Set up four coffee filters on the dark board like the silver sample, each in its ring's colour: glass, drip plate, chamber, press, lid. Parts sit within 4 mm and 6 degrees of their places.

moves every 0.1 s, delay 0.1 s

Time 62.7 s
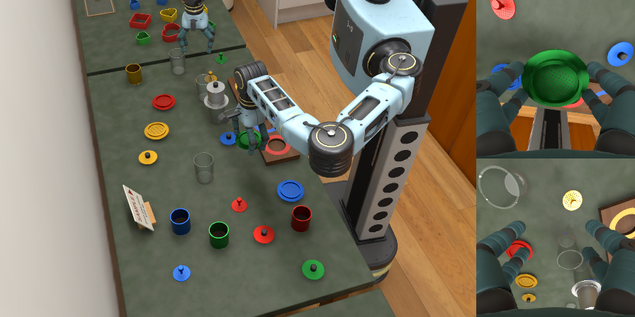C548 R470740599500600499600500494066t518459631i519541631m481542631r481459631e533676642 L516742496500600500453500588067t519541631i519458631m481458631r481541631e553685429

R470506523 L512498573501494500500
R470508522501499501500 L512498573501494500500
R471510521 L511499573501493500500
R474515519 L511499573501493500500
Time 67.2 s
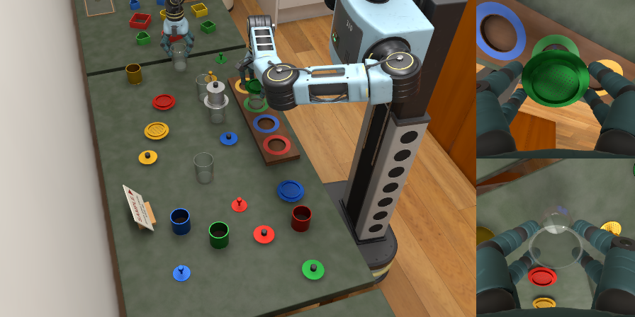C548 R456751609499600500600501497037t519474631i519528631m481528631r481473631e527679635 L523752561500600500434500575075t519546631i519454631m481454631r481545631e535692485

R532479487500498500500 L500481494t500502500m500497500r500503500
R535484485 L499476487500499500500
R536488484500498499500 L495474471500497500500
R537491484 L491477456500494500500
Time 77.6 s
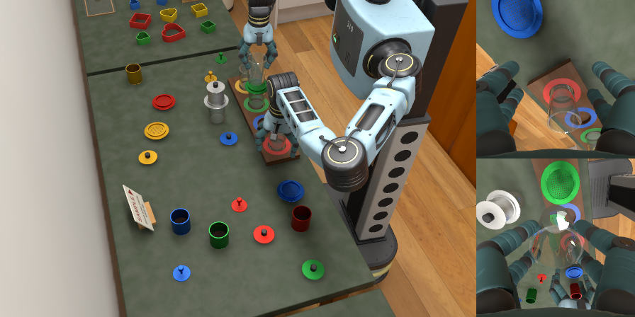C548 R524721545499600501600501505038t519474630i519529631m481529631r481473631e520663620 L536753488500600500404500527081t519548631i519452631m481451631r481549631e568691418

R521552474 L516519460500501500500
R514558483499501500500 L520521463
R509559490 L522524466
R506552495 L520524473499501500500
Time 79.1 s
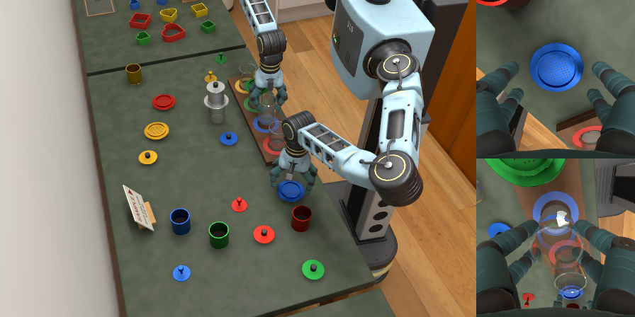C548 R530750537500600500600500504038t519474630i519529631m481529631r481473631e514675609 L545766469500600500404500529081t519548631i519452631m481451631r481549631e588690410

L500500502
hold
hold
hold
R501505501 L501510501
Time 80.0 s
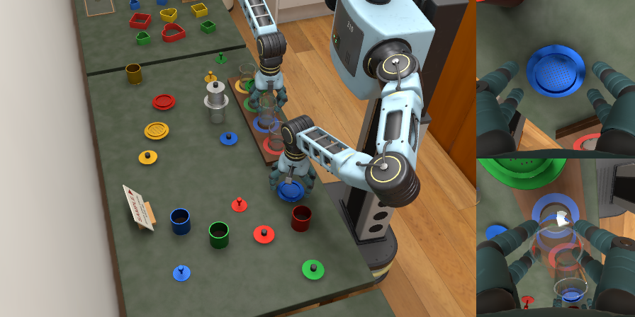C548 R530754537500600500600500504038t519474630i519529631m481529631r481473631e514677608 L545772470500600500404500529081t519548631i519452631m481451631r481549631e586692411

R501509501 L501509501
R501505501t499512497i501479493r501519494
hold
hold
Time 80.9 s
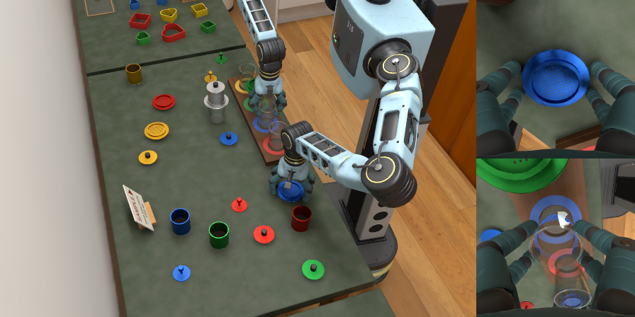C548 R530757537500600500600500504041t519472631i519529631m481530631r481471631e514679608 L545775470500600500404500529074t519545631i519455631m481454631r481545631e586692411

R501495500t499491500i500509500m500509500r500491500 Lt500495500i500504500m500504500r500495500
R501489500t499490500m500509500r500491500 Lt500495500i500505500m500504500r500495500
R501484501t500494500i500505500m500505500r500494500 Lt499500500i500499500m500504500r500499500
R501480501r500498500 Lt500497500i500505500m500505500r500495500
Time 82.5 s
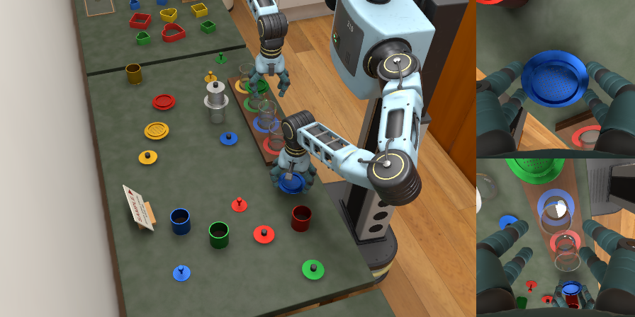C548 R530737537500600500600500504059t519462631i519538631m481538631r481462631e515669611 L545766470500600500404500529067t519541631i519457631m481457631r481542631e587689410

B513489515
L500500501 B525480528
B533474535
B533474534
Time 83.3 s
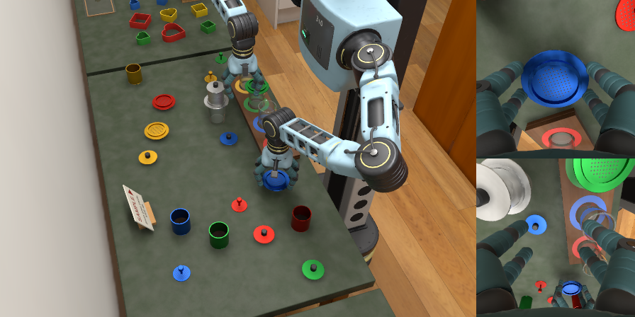C548 R512737537500600500599500516059t519462631i519538631m481538631r481462631e489669608 L535766472500600500402500517067t519541631i519457631m481457631r481542631e585689417

hold
hold
hold
hold
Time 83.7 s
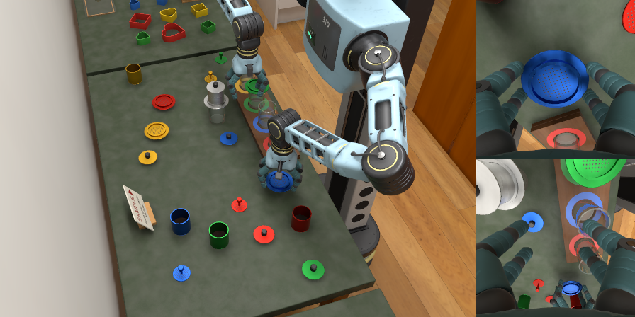C548 R513738537500600500599500516059t519462631i519538631m481538631r481462631e490669608 L535766471500600500402500517067t519541631i519457631m481457631r481542631e585689417

hold
hold
hold
hold
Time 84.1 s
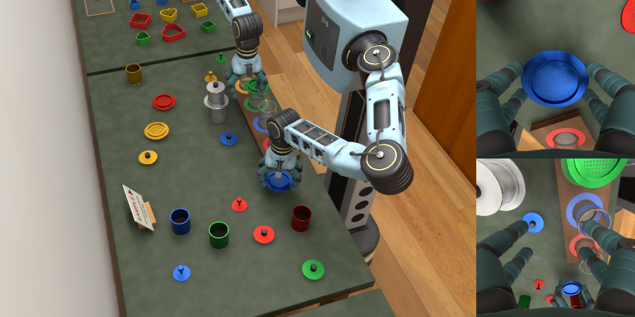C548 R513737536499600500599500516059t519462631i519538631m481538631r481462631e490669608 L536766471500600500402500517067t519541631i519457631m481457631r481542631e585689417

hold
hold
R496489503t500494500i500506500m500506500r500494500 L500489502
R489479506t500489500i500511500m500511500r500489500 L499479505500498500500
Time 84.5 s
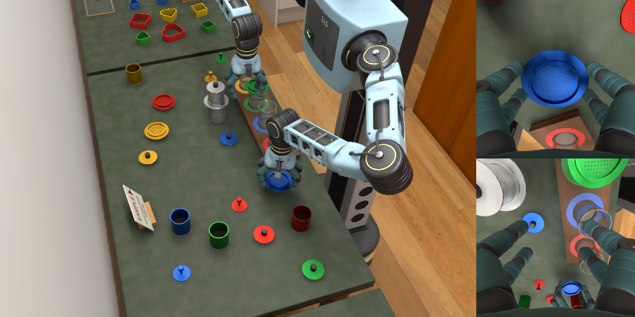C548 R513737537500600500599500516061t519461631i519539631m481539631r481461631e490668608 L536765471500600500402500517067t519541631i519457631m481457631r481542631e585689417

R472475514500499500500 L495468514500495500500
R457479521 L490462523500492500500
R445487526500499500500 L486463534500490500500
R440494529500498500500m500501500 L484466541500489500500
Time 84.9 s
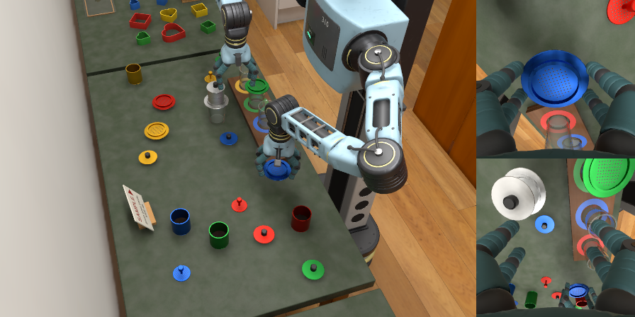C548 R501730542500600500599500517080t519452631i519548631m481548631r481452631e492667618 L533754477500600500400500510067t519541631i519457631m481457631r481542631e579688418

R438500530 L485472547500489500500
R438505530 L487477550500489500500e442502523
R439509529500499501500 L489481552500489500500
R439513529501498501500 L491483554500489500500
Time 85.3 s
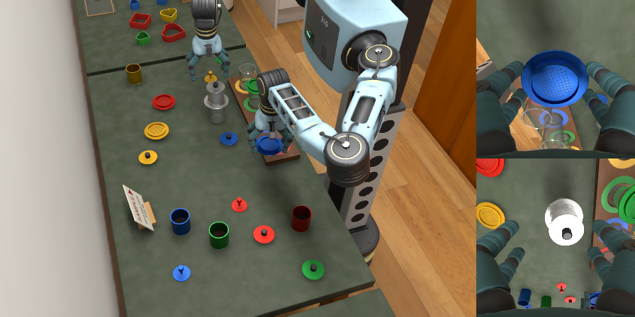C548 R480730551501600500598499518080t519452631i519548631m481549631r481452631e495669626 L528746493500600499400500497067t519541631i519457631m481457631r481542631e560689425

R440517528 L493485555501489500500
R441521528 L496487556501489500500
R444528526500498502500 L498489556501489500500
R448535525 L501491556501489500500
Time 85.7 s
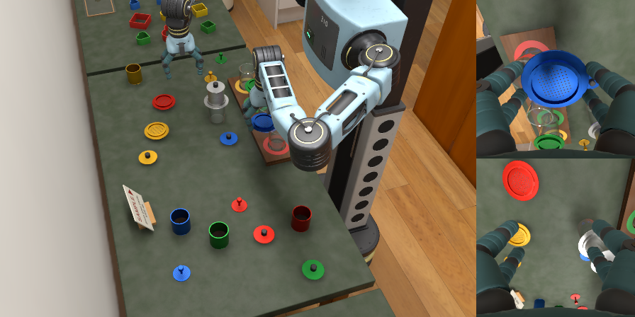C548 R460737560501600500598499520080t519452631i519548631m481549631r481452631e495673627 L525741512500600499401500484067t519541631i519457631m481457631r481542631e543690438

R455544521500498502500e494516488 L503494556501488500500
R463552517e494518486 L506497555501488501500
R474555512 L508504554501489501500
R483555508500498502500 L510511550501489501500
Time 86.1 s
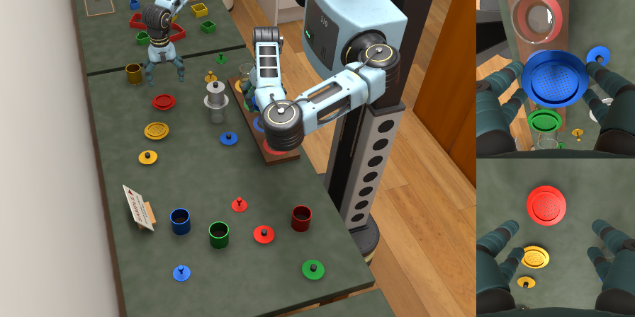C548 R446753566501600500598499522080t519452631i519548631m481549631r481452631e493679624 L526740530500600499404500471067t519541631i519457631m481457631r481542631e531692455

R492545504 L509516536501491500500
R497533501 L507517521501493500500
R500519499 L504513508501495500500
hold
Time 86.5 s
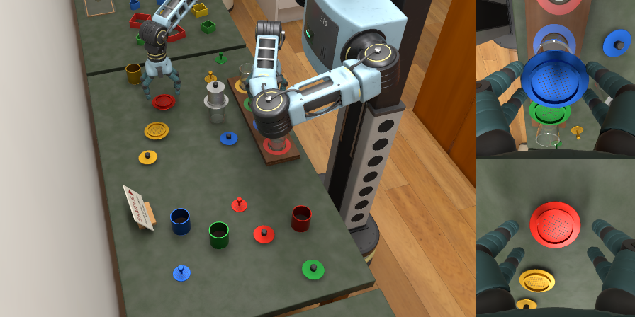C548 R443765568500600499597500523080t519452631i519548631m481549631r481452631e493684621 L528746540500600500407500462067t519541631i519457631m481457631r481542631e529695464

hold
hold
hold
hold
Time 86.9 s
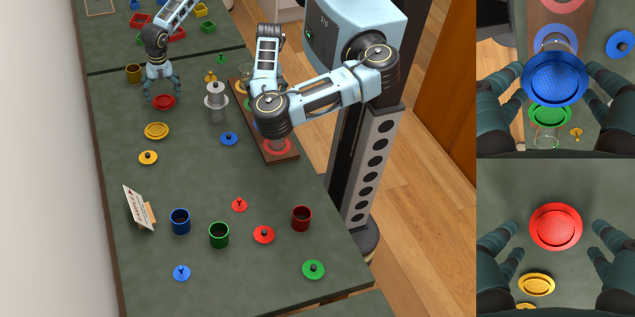C548 R443766568500600500597500523080t519452631i519548631m481549631r481452631e493685621 L528746540500600500408500461067t519541631i519457631m481457631r481542631e529696464

hold
R502499498 L502499498
hold
R502499498 L502499498
hold
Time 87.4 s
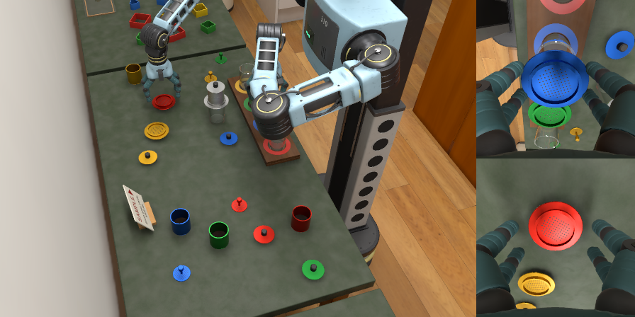C548 R444766567500600500597500523080t519452631i519548631m481549631r481452631e493685621 L529746540500600500408500461067t519541631i519457631m481457631r481542631e529696464

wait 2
R501509499 L504502493
R501518499 L506505488
R501523499 L506508488
R501520499 L504510492
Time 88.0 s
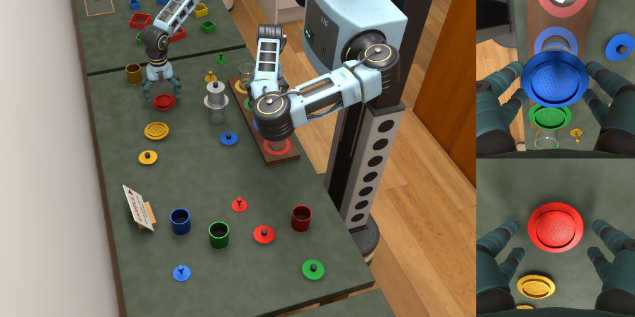C548 R444770567500600500597500523080t519452631i519548631m481549631r481452631e492687619 L530747538500600500408500461067t519541631i519457631m481457631r481542631e530696461

R502514500 L502512497
R501508501 L502513499
L501511500
L501508500
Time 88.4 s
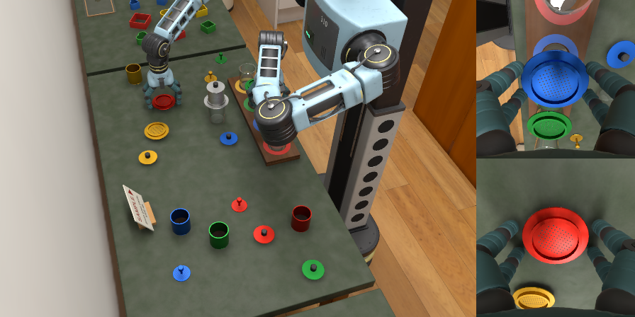C548 R444775567500600500597500523080t519452631i519548631m481549631r481452631e492689618 L530751536500600500408500461067t519541631i519457631m481457631r481542631e531698460

hold
hold
hold
hold
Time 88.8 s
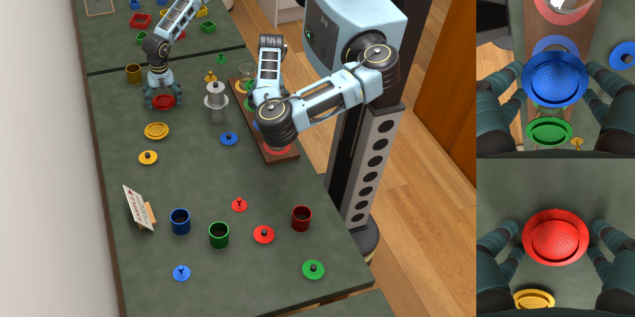C548 R444775567500600500597500523081t519452631i519549631m481549631r481452631e492689618 L530753537500600500408500461067t519541631i519457631m481457631r481542631e531698460

Rt500506501i500496500m500496500r500505500 L501500499t500498500i500503500m500503500r500497500
L501501499t500501500i500501500m500501500r500501500
Rt500505500i500496500m500496500 L501500499t500502500i500498500m500498500r500502500
Rt500504500i500495500m500496500r500505500 L501499499t500504500i500496500m500496500r500504500
Rt500504500m500495500r500505500 L501494499t500506500i500494500m500494500r500505500
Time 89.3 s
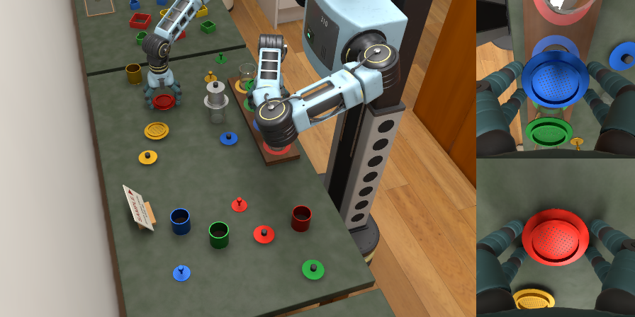C548 R444775567500600500597500523071t519458631i519545631m481545631r481457631e492689618 L530753536500600500408500461071t519543631i519455631m481455631r481544631e531698460

Rt500504500i500495500r500505500 L501489499i500496500
Rt499500500i500495500m500501500r500500499 L499480496i500498500m500498500
R501499499i500499500m500499500r500501500 L496473490500499500500
R501498499t500503500i500494500m500494500r500506500 L486471476500496500500
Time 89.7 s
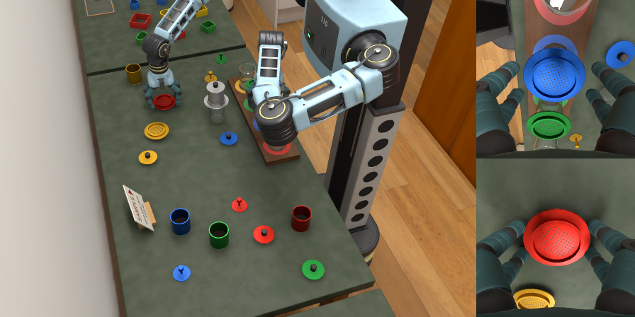C548 R444775567500600500597500523068t518459631i519543631m481544631r481458631e492689618 L529747535500600500408500461080t519548631i519452631m481451631r481548631e531696459

R501495499t500505499i500493500m500492500r500508500 L477473462500492500500
R502484497 L469481450500490500500
R503472494 L466489444499489500500
R507459485t500504500 L465496442499489500500
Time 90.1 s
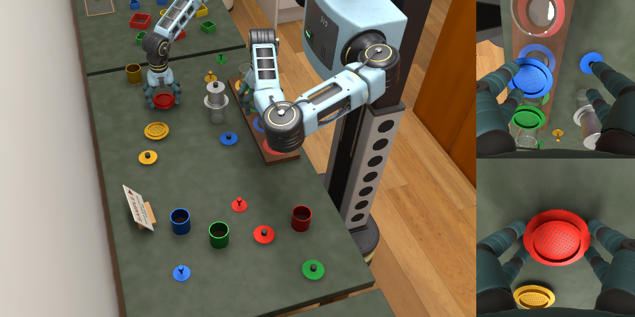C548 R444771566500600500597501523066t519460631i519542631m481543631r481459631e492687619 L520740521500600501412501452080t519548631i519452631m481451631r481548631e536692447

R511451475 L465500441499488500500
R517451463 L464503441499488501500
R523456454 L464506441499488501500
R529464449501501499500e492484474 L464508441500489501500
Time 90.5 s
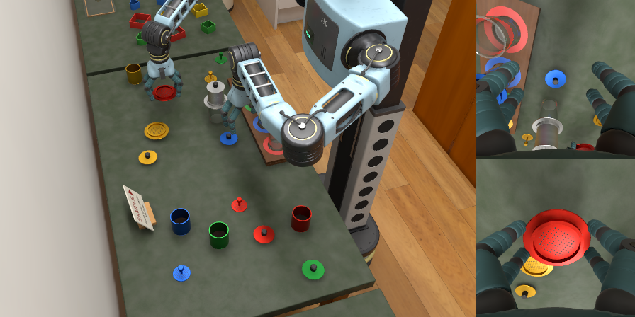C548 R448756556499600500597501523066t519460631i519542631m481543631r481459631e491681617 L508741502500600500419500441080t519548631i519452631m481451631r481548631e545690435

R534471447e493485471 L464509441500489500500
R538477447 L464509441499489500500
R542481448 L464510442499488501500
R547485450 L464511443499488501500
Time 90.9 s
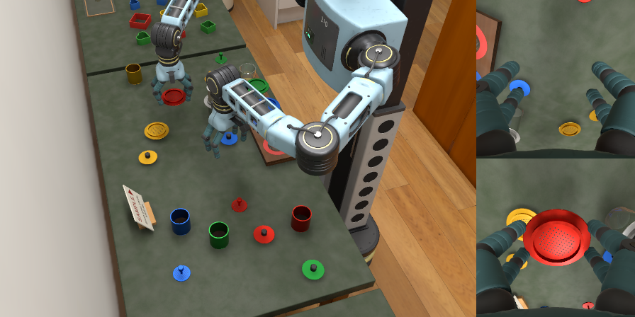C548 R460747538500600501597500522066t519460631i519542631m481543631r481459631e489676608 L495744482501600501428501431080t519548631i519452631m481451631r481548631e552689430

R550487453 L464512443499488501500
R554490457499501500500 L464512443499489501500
R556492460 L464513443499489501500
R559493464 L465514444499489501500
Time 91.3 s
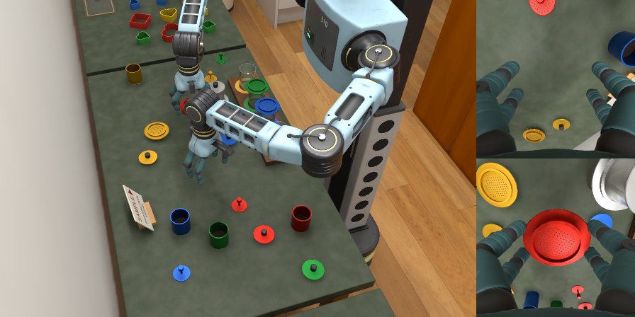C548 R477744523499600500598501522066t519460631i519542631m481543631r481459631e488675598 L483748463501600501437501422080t519548631i519452631m481451631r481548631e552690430

R562494468 L465516445499488501500
R564496472 L467518448499488501500
R566497477500501499500 L470519454499489501500
R567498481 L478518466499490501500
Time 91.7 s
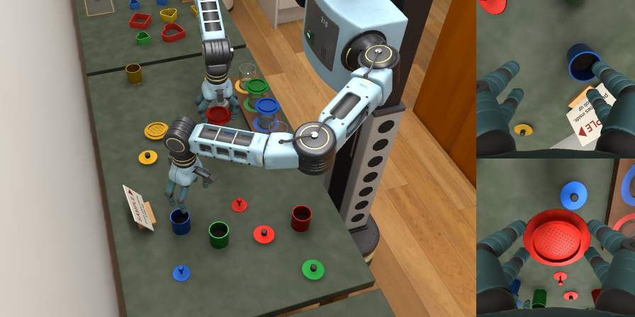C548 R498742513499600500598501521066t519460631i519542631m481543631r481459631e489674588 L472754445501600501448502414080t519548631i519452631m481451631r481548631e547691434

R568499486e506496471 L486516478498493501500
R569500490 L493511490498495501500
R569501495499500499500
R566504499
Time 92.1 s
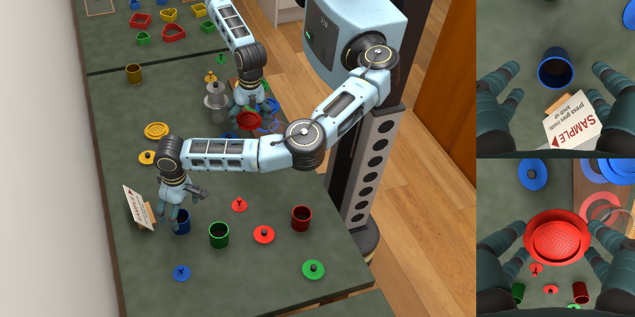C548 R520742508499600500598501520066t519460631i519542631m481543631r481459631e492673577 L468758439501600500454501411080t519548631i519452631m481451631r481548631e544693437

R559507503
R545509504500501499500
R530510504
R516507503
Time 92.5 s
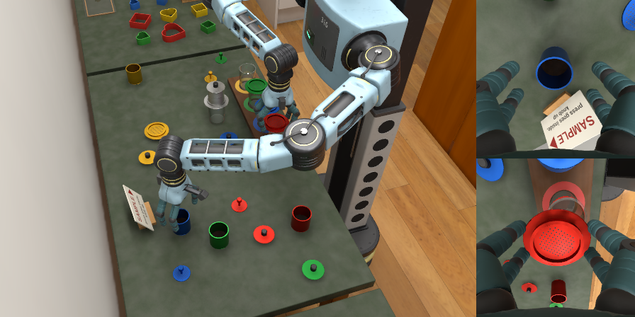C548 R536745509499600500598501520066t519460631i519542631m481543631r481459631e494674570 L468758439500600500455500411080t519548631i519452631m481451631r481548631e544693437

hold
R503501502
hold
hold
hold
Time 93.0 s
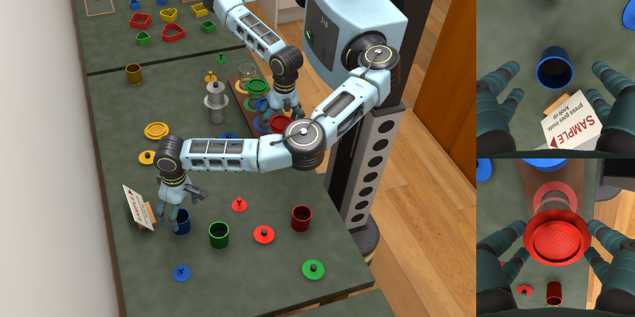C548 R538746509500600500598500520066t519460631i519542631m481543631r481459631e494674569 L468758439500600500455500411080t519548631i519452631m481451631r481548631e544693437

hold
hold
R499500503 L501498503
hold
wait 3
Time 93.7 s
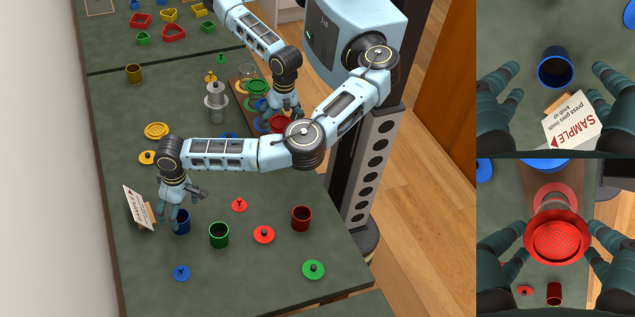C548 R538746510500600500598500520066t519460631i519542631m481543631r481459631e494674570 L468758440500600500455500411080t519548631i519452631m481451631r481548631e544693437

R499502508 L501510501t500496500i500504500m500504500r500496500
R497505514 L501521501t500495500m500505500r500495500
R497508514 L501525502i500504500
R498510509 L501522502t500495500i500504500m500505500r500495500
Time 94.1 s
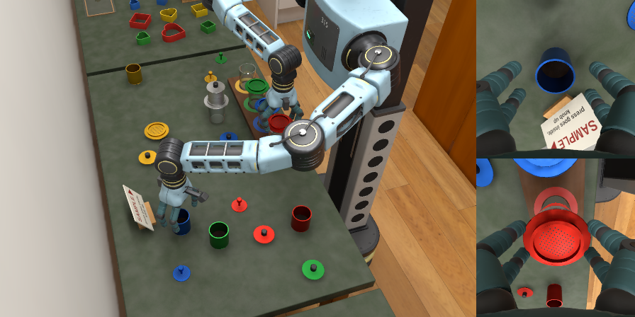C548 R537747513500600500598500520066t519460631i519542631m481543631r481459631e493675573 L468763439500600500455500411072t519544631i519455631m481455631r481544631e544695438

R500512504 L501515501t500495500i500505500m500505500r500495500
R501512501 L502509501t500495500m500505500r500495500
R501510501 L501504501t500495500i500505500m500505500r500495500
R501508501 Lt500495500i500505500m500505500r500495500
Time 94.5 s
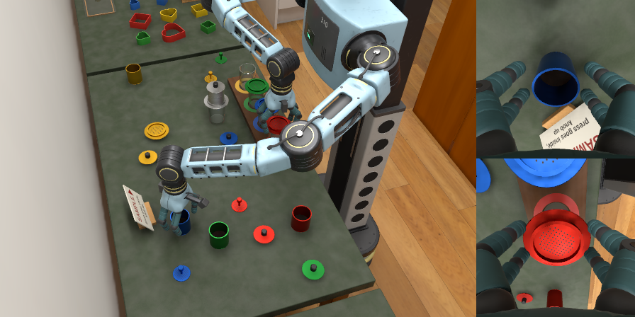C548 R537751513500600500598500520066t519460631i519542631m481543631r481459631e493677572 L468767440500600500455500411062t519538631i519460631m481460631r481539631e543696439

Lt500495500i500505500m500505500r500495500
Lt500495500i500505500m500505500r500495500
Lt500495500i500505500m500505500r500495500
Lt500495500i500505500m500505500r500495500
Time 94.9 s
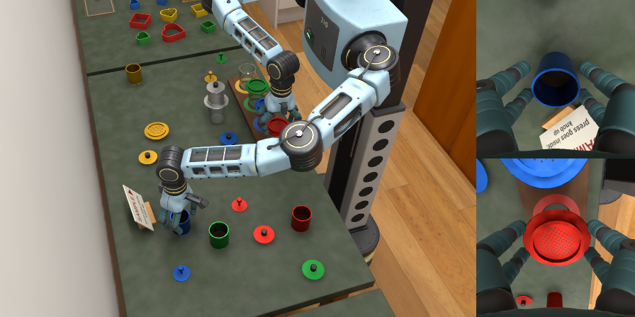C548 R537753513500600500598500520066t519460631i519542631m481543631r481459631e493677572 L468768440500600500455500411050t519532631i519466631m481466631r481533631e543696440

Lt500495500i500505500m500505500r500495500
Lt500495500i500505500m500505500r500495500
Lt500495500i500505500m500505500r500495500
Lt500495500i500506500m500505500r500495500
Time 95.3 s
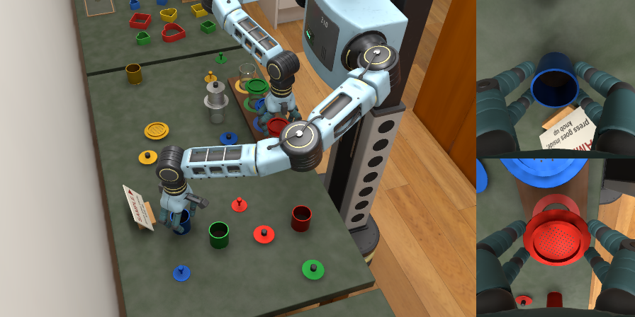C548 R537753513500600500598500520066t519460631i519542631m481543631r481459631e493677572 L468768440500600500455500411039t519526631i519471631m481471631r481528631e543696440

Lt500499500i500506500m500501500r500494500
Rt500502500i499497500m499496500r499503500 Li500501500r500494500
R500501501t500501500i500501500m500501500r500501500 Lt500495499i500506499m500506499r500495499
Rt500498500i500502500m500502500r500498500 Lt500490497i500513496m500514496r500489496
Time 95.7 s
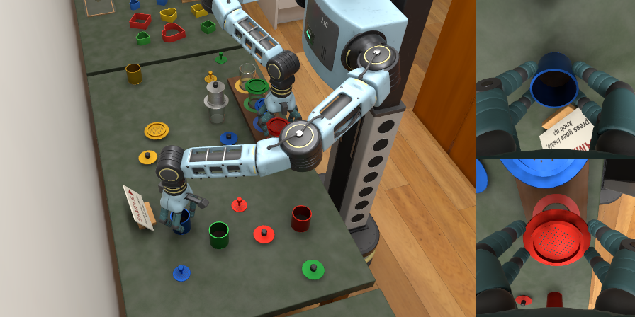C548 R537753513500600500598500520067t519460631i519543631m481544631r481459631e493677572 L468767440500600500455500411036t519525631i519472632m481472632r481525632e543696440

R501500501t500496500i500504500m500504500r500496500 L501498501t500489496i500516495m500517495r500486495
R501496501t500491500i500507500m500507500r500492500 L501497501t500490497
R501492501i500505500m500505500 Lm500515496
R498485502i500502500m500501500r500496500 L506494504t499491498
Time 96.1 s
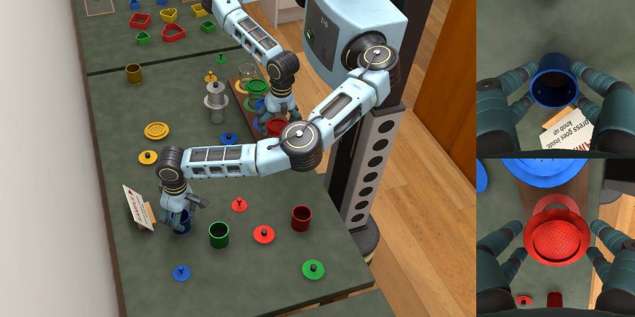C548 R537752513500600500598500520080t519452631i519549631m481550631r481453631e493677572 L468767439500600500455500411033t519523631i519474631m481473631r481524631e543696439

R492478503t500499500 L515489510500501500500e512493486
R479475506 L527482518500503500500
R462477509 L540477528500507500500t500489497i500516495m500517495r500485495
R447483512 L548475537500509500500t500488497i500518495m500519495r500483495
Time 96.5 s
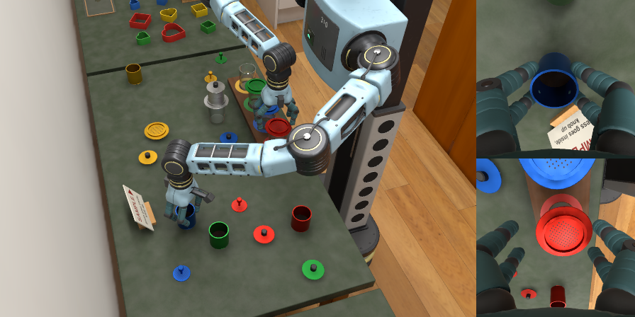C548 R531745514500600500598500520081t519451631i519549631m481549631r481452631e491673578 L475763444500600499452499412033t519523631i519474631m481473631r481524631e550694433

R438490513 L551474543501511500500t500487496i500520494m500521494r500481494
R435496514 L551475546501511499500
R434500515 L550476548501512499500t499487496
R434503515 L549476550500512499500
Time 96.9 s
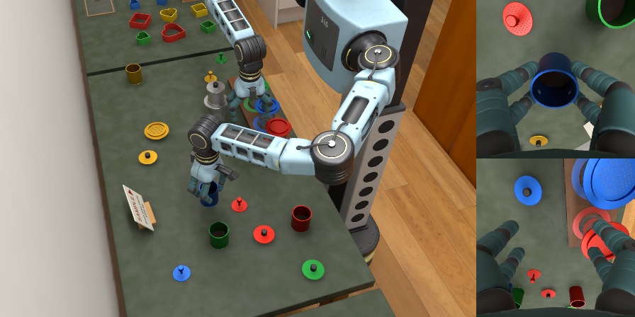C548 R510742518501600500598499520081t519451631i519549631m481549631r481452631e489672591 L491754458499600500441499419032t519523631i519474631m481474631r481524631e560691425

R434505515500499501500 L547476552500512499500
R435506514 L544477555501511499500
R435508514 L542477556501511498500
R435509514 L540478558501512498500
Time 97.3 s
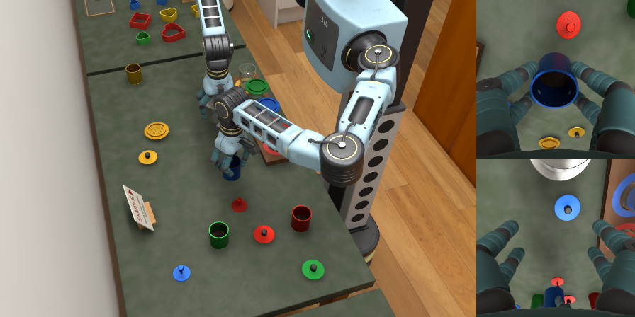C548 R488744523501600500598499521081t519451631i519549631m481549631r481452631e488674598 L506747476499600499431499427032t519523631i519474631m481474631r481524631e562690424

R435511514 L538478559500512499500e478495511
R435513514 L535479561500512499500
R435515514 L534479562500512499500
R437518514 L531480563501512499500
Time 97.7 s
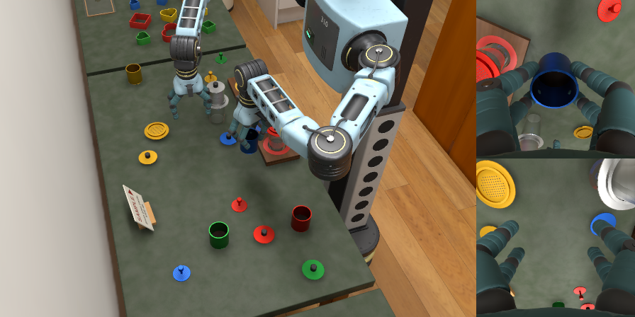C548 R466748527501600500598499521081t519451631i519549631m481549631r481452631e488678599 L517740495499600499422499437032t519523631i519474631m481474631r481524631e553688429

R439523513 L529481564501512499500
R445529511 L526483566501511499500
R453535510 L524485568501511500500
R466536507 L520490567501511500500
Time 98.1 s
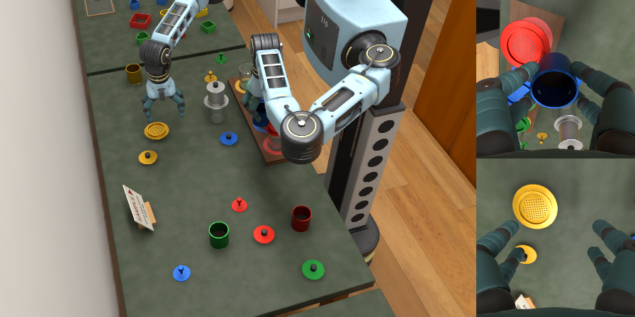C548 R447757531502600500598499521081t519451631i519549631m481549631r481452631e489684592 L526734517500600499415499448032t519523631i519474631m481474631r481524631e538688442

R480531504 L517496564501512500500
R492522502 L512503552501511499500
L508509536501509500500
R501505499 L505511521501506500500
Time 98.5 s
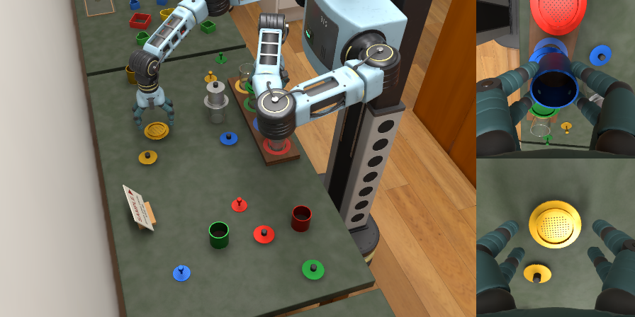C548 R441766532501600500598499521081t519451631i519549631m481549631r481452631e490689587 L530735535500600499409500459032t519523631i519474631m481474631r481524631e529689459

hold
hold
hold
hold
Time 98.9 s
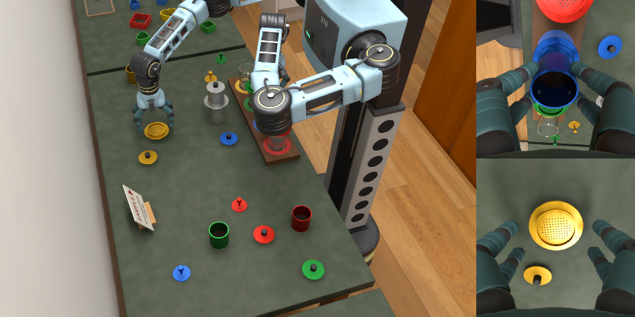C548 R441766532500600500598500521081t519451631i519549631m481549631r481452631e490689587 L530737537500600500408500461032t519523631i519474631m481474631r481524631e528690461

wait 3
R502498499 L501500499
hold
hold
L501500499
hold
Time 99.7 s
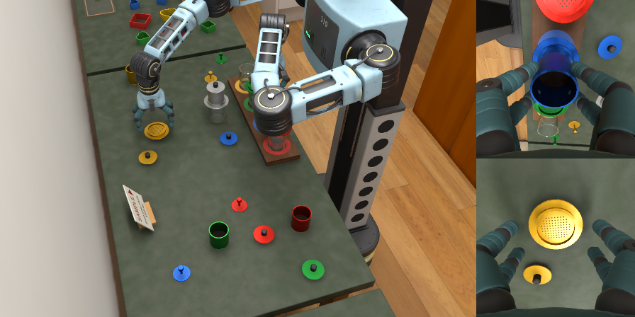C548 R441766532500600500598500521081t519451631i519549631m481549631r481452631e490689587 L530737537500600500408500461032t519523631i519474631m481474631r481524631e528690461

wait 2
R502510501 L501504499
R502519502 L501509499
R501523502 L501513499
R501520502 L501513499
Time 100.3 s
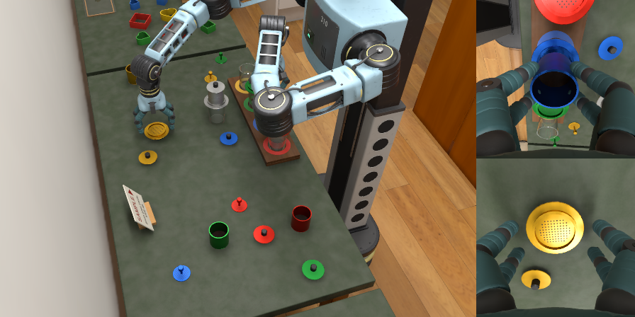C548 R441771532500600500598500520081t519451631i519549631m481549631r481452631e491692586 L530739536500600500408500461032t519523631i519474631m481474631r481524631e529691461

R501514501 L501511500
R502508500 L501508500
R501504500 L501505500
hold
